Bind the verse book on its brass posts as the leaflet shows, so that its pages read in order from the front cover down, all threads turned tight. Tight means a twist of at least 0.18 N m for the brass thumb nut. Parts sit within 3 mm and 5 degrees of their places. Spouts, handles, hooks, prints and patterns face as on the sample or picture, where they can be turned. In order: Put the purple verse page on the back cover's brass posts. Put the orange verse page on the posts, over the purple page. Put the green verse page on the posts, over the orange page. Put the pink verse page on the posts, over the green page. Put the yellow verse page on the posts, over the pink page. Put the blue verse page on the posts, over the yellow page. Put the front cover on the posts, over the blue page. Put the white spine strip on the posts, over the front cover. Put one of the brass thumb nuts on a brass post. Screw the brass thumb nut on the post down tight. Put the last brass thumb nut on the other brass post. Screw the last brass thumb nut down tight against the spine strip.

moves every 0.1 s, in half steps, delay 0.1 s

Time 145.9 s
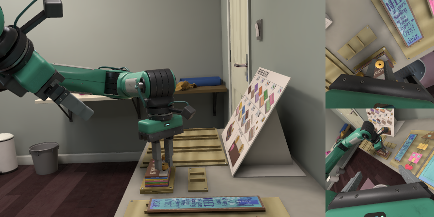C510 R460520392533560573564542436110e389552312 L496577448500600500410500455025e454527534

L497504503500624500500
L498504501502622499500
L498504501502622499500
L499504502500622500500
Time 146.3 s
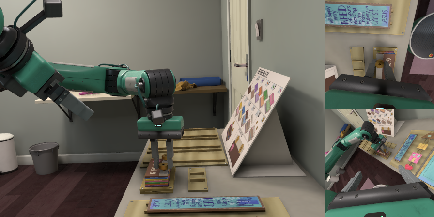C510 R460520392533560572564542435110e389552312 L496577448500600500405500532025e454525534

L499504502500622500500
L499504502501622498500
L499504502501624498500
L499504502502624501500
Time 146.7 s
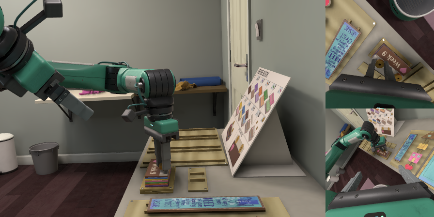C510 R460520392533560572564542436110e389552312 L496577448500600500466500594025e455522535

L499504502502624501500
L498504501501622498500
L498504501501622498500
L498504499502614499510
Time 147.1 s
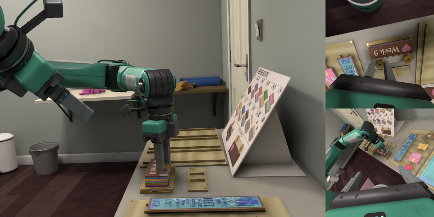C510 R460520392533560572564542436110e389552312 L496577448500600499562500579025e455520535

L498502499502574499509
hold
L498498501500506500500
hold
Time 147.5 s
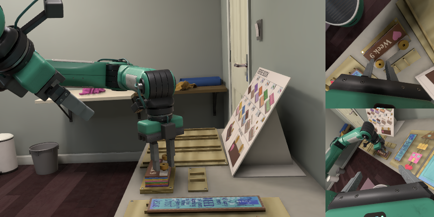C510 R460520392533560573564542436110e389552312 L496578448500600500584500555034e455519535

hold
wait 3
L498500501500450500500
L498500501500400500500
L498502499500380500500
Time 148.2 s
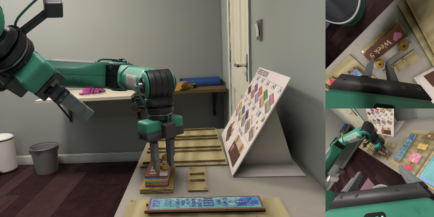C510 R460520392533560572564542436110e389552312 L496577448500600500568500573034e455520535

L498502499498378499500
L496500501498378499500
L496500501500378500500e507508475
L498500501500378500500
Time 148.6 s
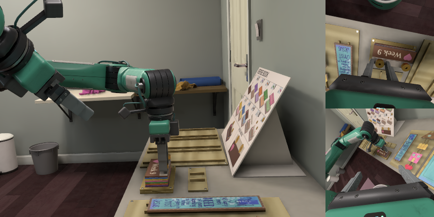C510 R460520392533560572564542435110e389552312 L496577448500600500485500599034e455521535

L498500499498380499500
L498502501498380499500
L498500501500380500500
L498500501500378500500
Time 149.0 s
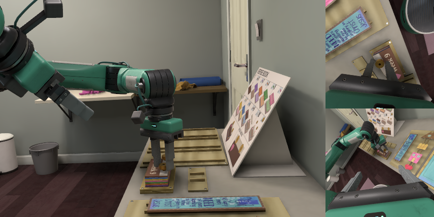C510 R460520392533560572564542435110e389552312 L496577448500600500420500560034e455523535

L496502499498378499500
L496502499499378498500
L498500501500380500500
L498500501500378500500
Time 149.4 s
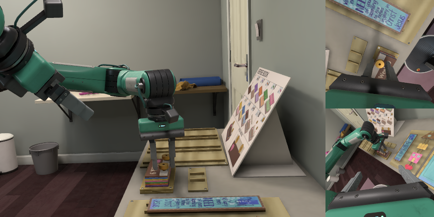C510 R460520392533560572564542436110e389552312 L496577448500600500407500464034e454526534

L498500501500378500500
L496502499498380499500
L496500499498380499500
L496502501500380500500
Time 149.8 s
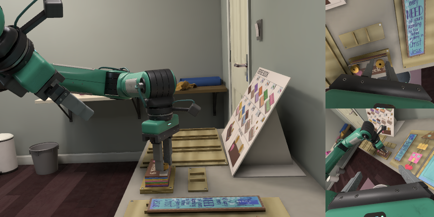C510 R460520392533560572564542436110e389552312 L496577448500600500471500404034e454529534

L498500501500378500500
L498500499500378500500
L498500499500378500500
L498502499500378500500
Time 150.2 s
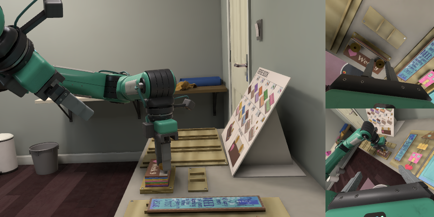C510 R460520392533560572564542436110e389552312 L496577448500600500547500412034e453531533

L498500501500380500500
L496502501500378500500
L496500501498388499485
L498502501500428500500
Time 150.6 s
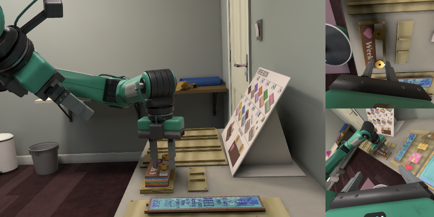C510 R460520392533560572564542436110e389552312 L496577448500600500598500482034e453535532

hold
L498502499500496500500
L498502499500508500500
L498502499501550498500
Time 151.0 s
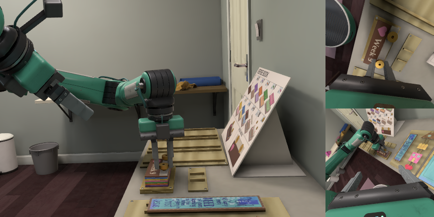C510 R460520392533560572564542436110e389552312 L496577448500600500599500513025e452537532

L498504499501596498500
L498504499500618500500
L498504499500620500500
L498504501500622500500
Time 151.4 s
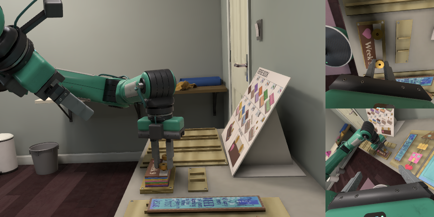C510 R460520392533560572564542436110e389552312 L496577448500600500590500457025e453534533

L496504501502622501500
L496504501502622499500
L496504501502622501500
L496504501502622501500
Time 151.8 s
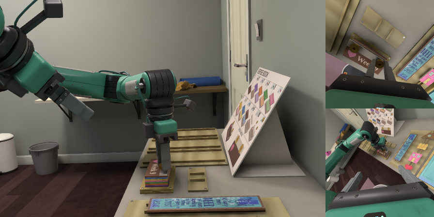C510 R460520392533560572564542436110e389552312 L496578448500600500512500401025e454530534

L496504501502622501500
L496504501502622501500
L498504501502622501500
L498504501502622501500
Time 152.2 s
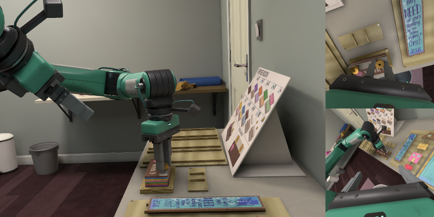C510 R460520392533560572564542436110e389552312 L496578448500600500429500429025e454527534

L498504501501620498500
L498504501501622498500
L497504503502622499500
L497504503502622499500
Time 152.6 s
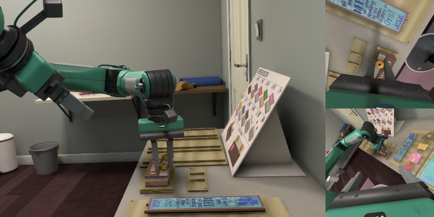C510 R460520392533560572564542436110e389552312 L496578448500600500400500500025e454525534

L499504502502620501500
L499504502502620501500
L499504502500622500500
L498504501501622498500
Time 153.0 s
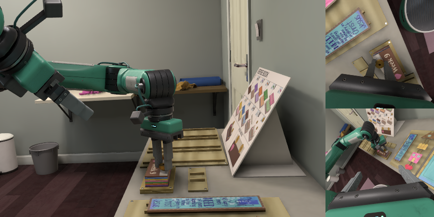C510 R460520392533560572564542436110e389552312 L496578448500600500446500584025e455522535

L498504501501622498500
L499504502502622501500
L499504502502622501500
L498504499502622499500
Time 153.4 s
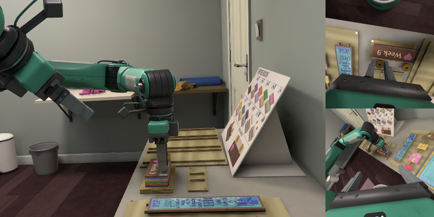C510 R460520392533560572564542436110e389552312 L496578448500600499522501598025e455521535

L498504499501614498510
L498502499501572498509
L498500501502526499500
hold
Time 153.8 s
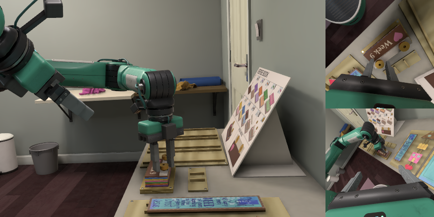C510 R460520392533560572564542436110e389552312 L496578448500600499583501556035e455520535

hold
hold
L498500499
hold
hold
L498500501
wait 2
L498500501498450499500
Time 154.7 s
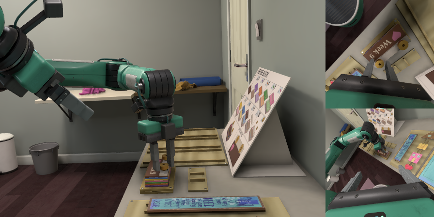C510 R460520392533560572564542436110e389552312 L496578448500600500584500555034e455519535

L498500501498400499500
L498502501500380500500
L496502499500380500500
L496500499498380499500
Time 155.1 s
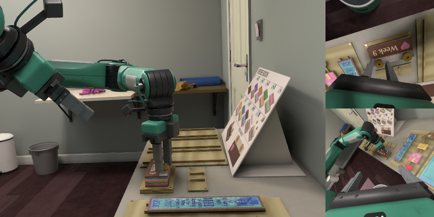C510 R460520392533560572564542435110e389552312 L496578448500600500540500592034e455520535

L498500501498378499500e507510475
L498502501498378499500
L498500499498378499500
L496502501500378500500
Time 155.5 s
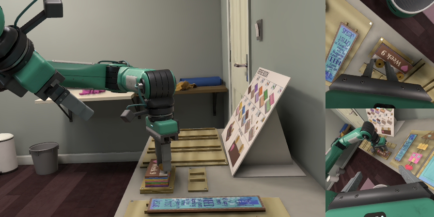C510 R460520392533560572564542436110e389552312 L496578448500600500444500583034e455522535

L498500501500378500500
L498500499498380499500
L498500499498380499500
L496500501498380499500
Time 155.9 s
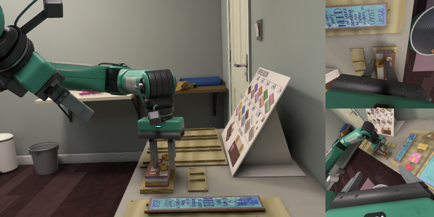C510 R460520392533560572564542436110e389552312 L496578448500600500400500508034e454525534

L496500501500380500500
L498502501500378500500
L498502499500378500500
L498502501500378500500
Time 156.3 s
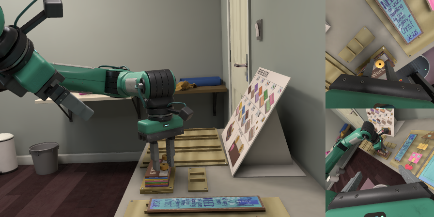C510 R460520392533560572564542436110e389552312 L496578448500600500432500427034e454527534

L498500501498380499500
L496500499498380499500
L496500499500378500500
L498500499500378500500
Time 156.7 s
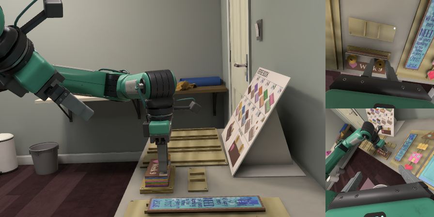C510 R460520392533560572564542436110e389552312 L496578448500600499503499400034e453530534

L498502501500378500500
L496502501500380500500
L496500499500380500500
L498500501500380500500
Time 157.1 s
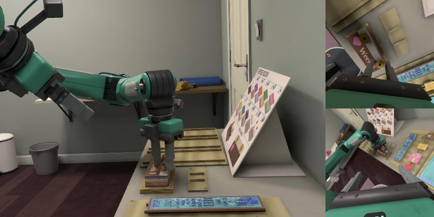C510 R460520392533560572564542436110e389552312 L496578448500600500580500441034e453533533

L498500501500386500485
L498502501500428500500
L498502499500474500500
L498502499500496500500
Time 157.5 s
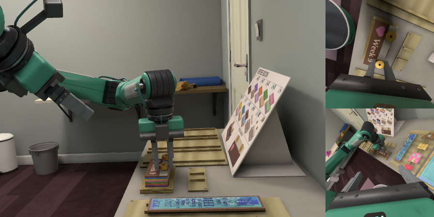C510 R460520392533560572564542436110e389552312 L496578448500600500599500512025e452537532

L498502499500508500500
L498504499500550500500
L498504499500594500500
L498504501500618500500
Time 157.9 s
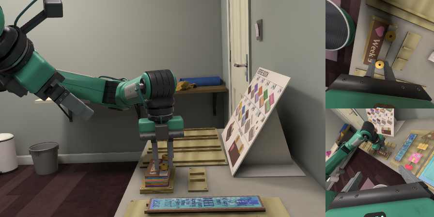C510 R460520392533560572564542436110e389552312 L496578448500600500599500489025e453535532

L496504501500622500500
L496504501500624500500
L496504501502624501500
L496504501502622501500
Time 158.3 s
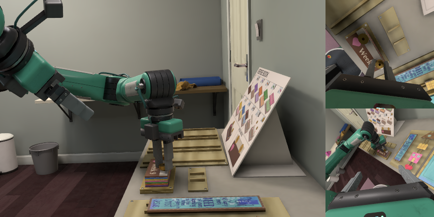C510 R460520392533560572564542435110e389552312 L496578448500600500563500422025e453532533

L496504501502622501500
L496504501502622501500
L496504501502624501500
L496504501502624501500
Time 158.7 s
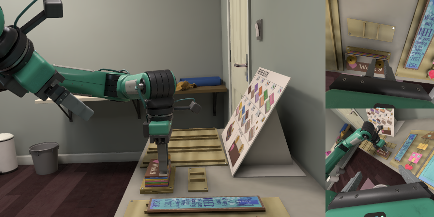C510 R460520392533560573564542436110e389552312 L496578448500600500468500405025e454528534

L497504503502624501500
L497504503502622501500
L497504503502622499500
L497504503501624498500
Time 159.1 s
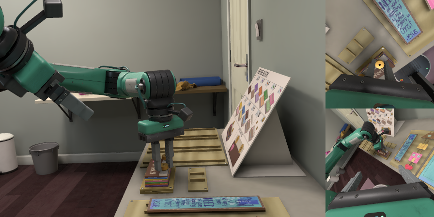C510 R460520392533560573564542436110e389552312 L496578448500600500410500456025e454526534

L497504503500624500500
L499504504502622501500
L499504502502622499500
L499504502502624499500
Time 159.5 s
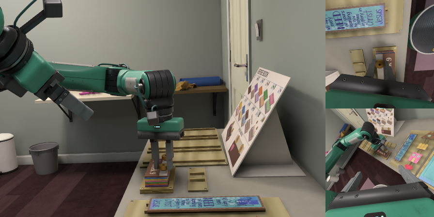C510 R460520392533560572564542436110e389552312 L496578448500600500410500543025e454524535

L499504502500622500500
L499504502500622500500
L499504502502622499500
L499504502502622499500
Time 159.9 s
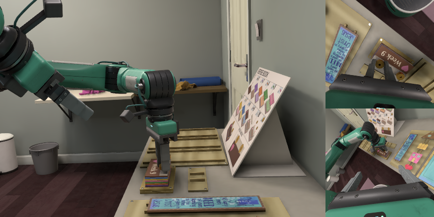C510 R460520392533560572564542436110e389552312 L496578448500600500477500597025e455522535

L498504501502624501500
L498504501500622500500
L498504499501614498510
L498502499502574499509
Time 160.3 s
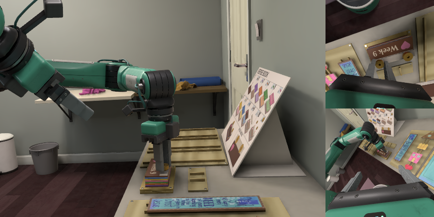C510 R460520392533560572564542436110e389552312 L496578448500600499570501572029e455520535

hold
L498498501500504500500
L498498501
L498498501500500500500
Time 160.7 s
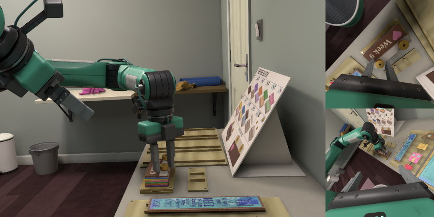C510 R460520392533560573564542436110e389552312 L496578448500600500584500554034e455519535

hold
hold
hold
L498502501500450500500
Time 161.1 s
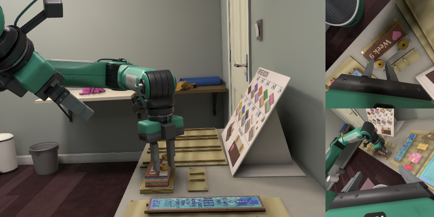C510 R460520392533560572564542436110e389552312 L496578448500600500584500554034e455519535

L498502501500400500500
L496502501498380499500e507510475
L496500499498380499500
L498500501500380500500
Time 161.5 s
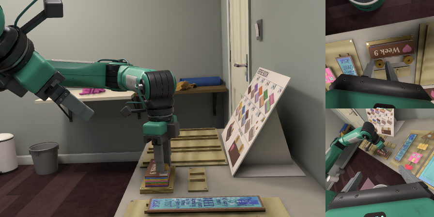C510 R460520392533560573564542436110e389552312 L496578448500600500519500598034e455520535

L498502501500380500500
L498502499498378499500
L496500499498378499500
L496500501500378500500
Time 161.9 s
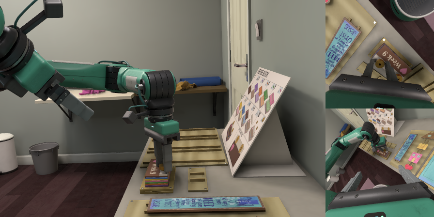C510 R460520392533560572564542435110e389552312 L496578448500600500435500576034e455522535

L498500501500378500500
L498500501498378499500
L498502501498380499500
L498500501500380500500
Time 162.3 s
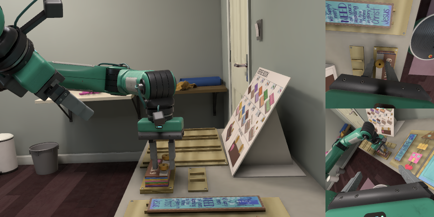C510 R460520392533560572564542436110e389552312 L496578448500600500400500508034e454524535

L496500499500378500500
L496502499500378500500
L498502501501378498500
L498500501501378498500
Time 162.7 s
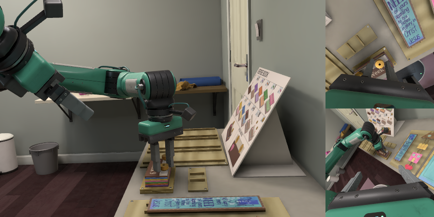C510 R460520392533560572564542435110e389552312 L496578448500600500440500420034e454527534

L496500499498380499500
L496500499498380499500
L498500501500378500500
L498500501500378500500
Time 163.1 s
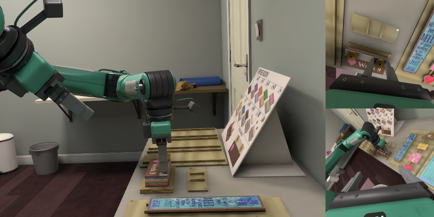C510 R460520392533560572564542436110e389552312 L496578448500600500515500401034e453530534

L496502499500380500500
L498502499498380499500
L498500501498378499500
L498500501500378500500
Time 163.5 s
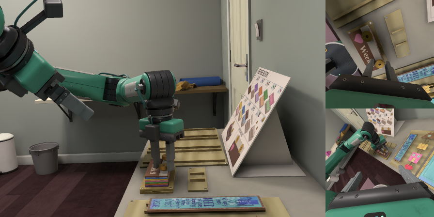C510 R460520392533560573564542436110e389552312 L496578448500600500586500450034e453533533

L496500499500386500485e506512473
L496502499500428500500
L498500501500474500500
hold
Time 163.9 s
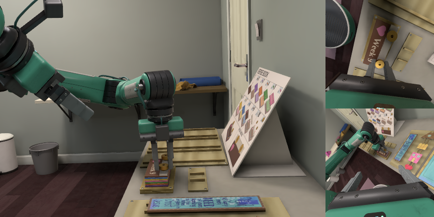C510 R460520392533560572564542436110e389552312 L496578448500600500599500513025e453536532

L498500501500508500500
L498502501500550500500
L498504501500596500500
L498504501500618500500
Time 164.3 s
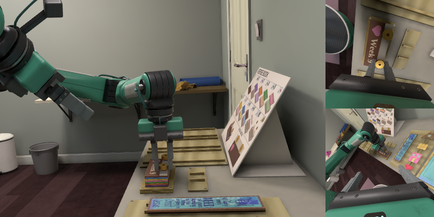C510 R460520392533560572564542436110e389552312 L496578448500600500597500478025e453534533

L498504501502622501500
L498504501502620501500
L498504501500620500500
L498504501500622500500
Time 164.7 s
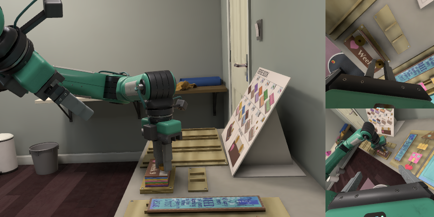C510 R460520392533560573564542436110e389552312 L496578448500600500544500410025e453531534

L498504501501622498500
L498504499502622499500
L498504499502622501500
L498504499502622501500
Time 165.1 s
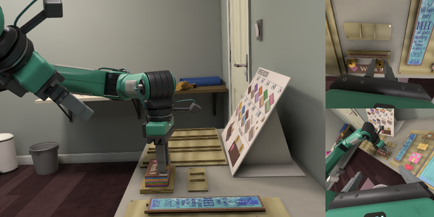C510 R460520392533560572564542436110e389552312 L496578448500600500457500410025e454528534

L498504501500622500500
L498504501501620498500
L498504499501622498500
L498504499502622501500
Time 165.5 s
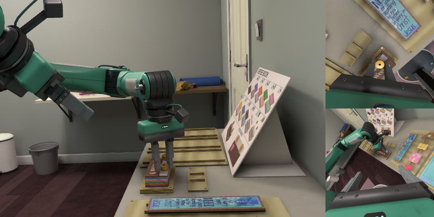C510 R460520392533560572564542436110e389552312 L496578448500600500406500467025e454526534

L498504499502622501500
L498504499500620500500
L498504499500622500500
L498504499500622500500
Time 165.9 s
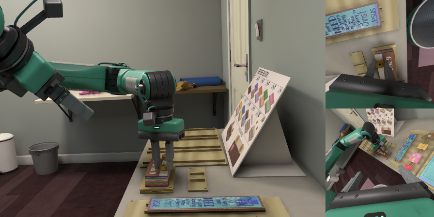C510 R460520392533560572564542436110e389552312 L496578448500600500415500553025e454523535

L498504499500620500500
L498504499500622500500
L496504499502622499500
L496504499502622499500
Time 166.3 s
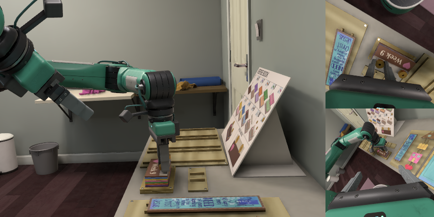C510 R460520392533560572564542435110e389552312 L496578448500600500500500600025e455521535

L498504499502622501500
L498504499502622501500
L498504501502614501510
L498502501500570500509
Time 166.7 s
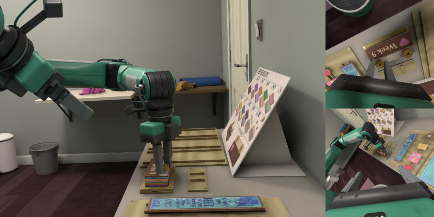C510 R460520392533560572564542436110e389552312 L496579448500600500577500564029e455519535

L498500499500526500500
L496496499
L496498499501500498500
hold
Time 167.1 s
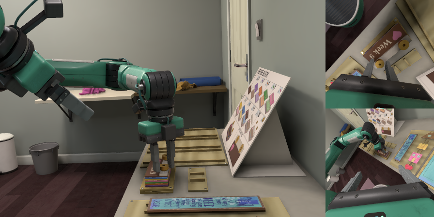C510 R460520392533560572564542436110e389552312 L496578448500600500584500554034e455519535

hold
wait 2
L498500501500450500500
L498500501500400500500
L496500501498380499500
